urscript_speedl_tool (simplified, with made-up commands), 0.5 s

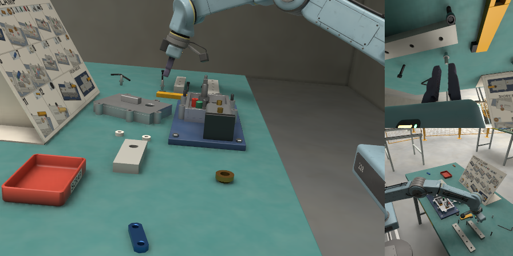R -56 260 1305, -27 96 1, -4 0 -100, 15. Base. Camera 317, 3 31 95, 100 -8 0

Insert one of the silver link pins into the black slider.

speedl(in_tool([0.000, 0.001, 0.018, 0.00, 0.00, 0.00]), a=5)
rq_move(200)
set_base([0.000, 0.000, 0.000])
